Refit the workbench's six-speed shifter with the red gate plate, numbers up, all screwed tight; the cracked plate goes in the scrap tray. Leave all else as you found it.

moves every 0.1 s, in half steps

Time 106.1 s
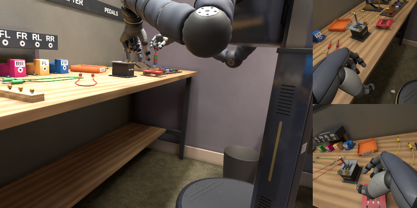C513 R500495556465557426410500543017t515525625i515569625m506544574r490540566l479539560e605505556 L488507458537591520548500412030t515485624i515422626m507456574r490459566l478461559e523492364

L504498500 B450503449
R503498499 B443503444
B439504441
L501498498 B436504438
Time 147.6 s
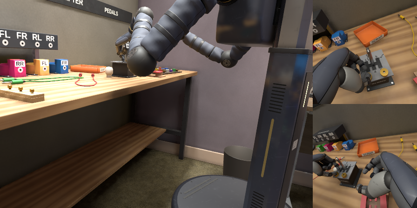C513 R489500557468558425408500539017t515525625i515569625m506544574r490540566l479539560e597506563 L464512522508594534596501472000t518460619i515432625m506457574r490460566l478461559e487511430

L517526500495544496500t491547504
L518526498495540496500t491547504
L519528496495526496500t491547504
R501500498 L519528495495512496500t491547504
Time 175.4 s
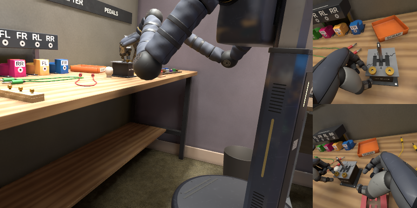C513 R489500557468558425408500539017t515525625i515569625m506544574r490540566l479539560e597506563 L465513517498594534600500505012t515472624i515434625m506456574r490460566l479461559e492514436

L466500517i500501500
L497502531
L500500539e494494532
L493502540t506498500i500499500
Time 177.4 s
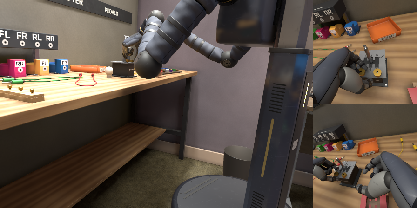C513 R489500557468557425408500539017t515525625i515569625m506544574r490540566l479539560e598506563 L468513524498594534600500504013t517471624i516431626m506456574r490460566l479461559e492514443

L498502461t498501500
L506502457i499505499
L483500472i499507499
L451498494i500506499e479486483
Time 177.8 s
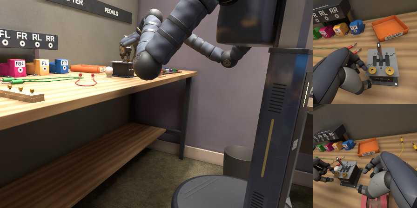C513 R489500557468557425408500539017t515525625i515569625m506544574r490540566l479539560e597506563 L465513517498594534600500504012t515472624i515434625m506456574r490460566l479461559e492514436

L466500517i500501500
L497500531
L502500539
L496502539t507498500
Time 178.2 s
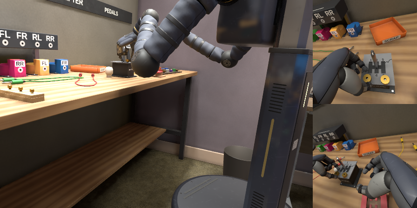C513 R490500557468558425408500539017t515525625i515569625m506544574r490540566l479539560e597506563 L462513523499594534600500504017t511478625i515434625m506456574r490460566l479461559e490513440

L518502526t507494500
L547500507t505494500
L535498486t501498500
L504498467t499500500
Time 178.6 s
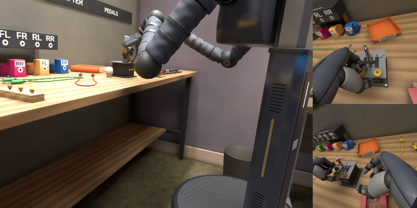C513 R489500557468557425408500539017t515525625i515569625m506544574r490540566l479539560e598506563 L468513524498594534600500504012t517471624i516431626m506456574r490460566l479461559e492514443

L501502460t498501500
L508502458
L482500474i500507499e489494472
L451498494i500506499e479484483
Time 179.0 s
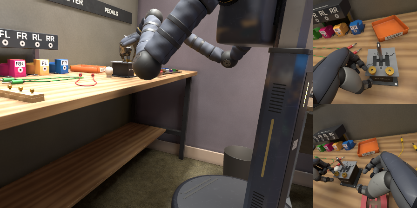C513 R489500557468557425408500539017t515525625i515569625m506544574r490540566l479539560e597506563 L465513517498594534600500505012t515472624i515434625m506456574r490460566l479461559e491514435

L466500517i500501500
L499502532
L500500539
L491500539t506498500i500499500
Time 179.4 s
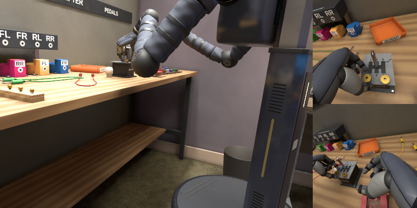C513 R490500557468558425408500539017t515525625i515569625m506544574r490540566l479539560e598506563 L462513523499594534600500504018t512478625i515435625m506456574r490460566l479461559e490512440

L501500524t507494499
L520502503t504493499
R501498498 L521500495t501498500
L510498495t499500500
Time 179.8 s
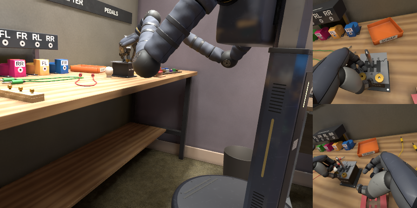C513 R489500557468558425408500539017t515525625i515569625m506544574r490540566l479539560e598506563 L465513525498594534600500505011t517471624i515434625m506456574r490460566l479461559e491513442

Lt498501500
hold
L502500501
L518498503
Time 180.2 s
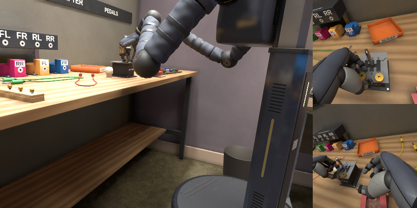C513 R489500557468558425408500539017t515525625i515569625m506544574r490540566l479539560e598506563 L465513525499594534600500505012t515472624i515434625m506456574r490460566l479461559e491513442

L528498504
L512500490
L494500472
L500500461
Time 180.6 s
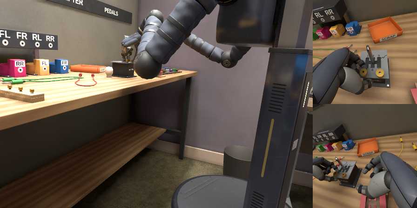C513 R489500557468557425408500539017t515525625i515569625m506544574r490540566l479539560e598506563 L467513523498594534600500504014t515472624i516430626m506456574r490460566l479461559e492514441

L508500458i499504499e497500464
L483500472i500507499
L451500494i500506499
L466502517i500501500
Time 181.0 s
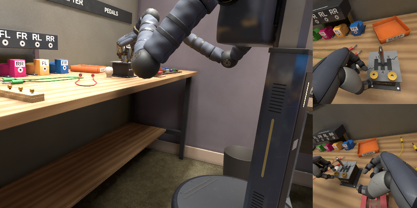C513 R489500557468557425408500539017t515525625i515569625m506544574r490540566l479539560e598506563 L463513517498594534600500505012t515472624i515435625m506456574r490460566l479461559e490513435

L499500532
L501498537
L492500538t506497500
L517502524t503495500
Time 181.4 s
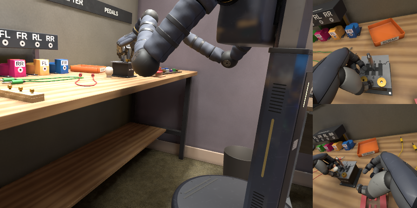C513 R490500557468557425408500539017t515525625i515569625m506544574r490540566l479539560e598506563 L462513525499594534600500504015t515475625i515434625m506456574r490460566l479461559e490512442

L549502506t502496500
L536498484t500499500
L503496469t499500500
L500502461e495500464
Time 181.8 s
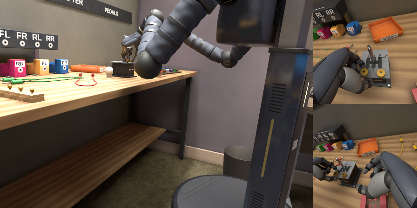C513 R489500557468557425408500539017t515525625i515569625m506544574r490540566l479539560e598506563 L467513522498594534600500505014t516472624i515429626m506456574r490460566l479461559e492514441

L508502462
R501498498 L483500476i500507499
L452498497
R499502502 L466500515i500501500
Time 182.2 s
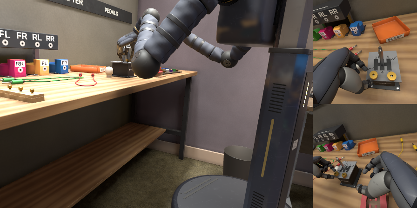C513 R489500557468557425408500539017t515525625i515569625m506544574r490540566l479539560e597506563 L462513518499594534600500505012t515473625i515435625m506456574r490460566l479461559e490513435

L497502531i500499500
R502500501 L498500538
L493500536
L519502522t503494499
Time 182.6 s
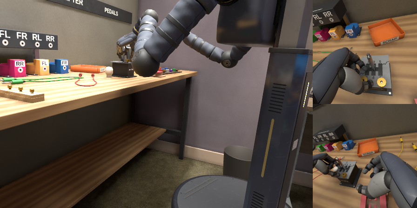C513 R489500557468557425408500539017t515525625i515569625m506544574r490540566l479539560e598506563 L462513525499594534600500505013t515474625i515434625m506456574r490460566l479461559e490512442

L549502506t501496499
L534498483t500499500e505504491
L503498469
L500502461t499501500
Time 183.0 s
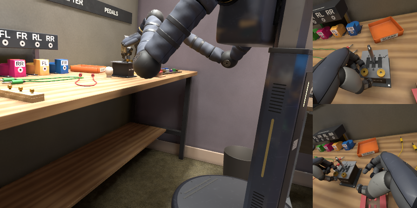C513 R489500557468557425408500539017t515525625i515569625m506544574r490540566l479539560e598506563 L467513522498594534600500505014t516472625i515429626m506456574r490460566l479461559e491513440

L508502462i500505499
R501498498 L483500476i500507499
R502498501 L452498497
L466500517i500501500
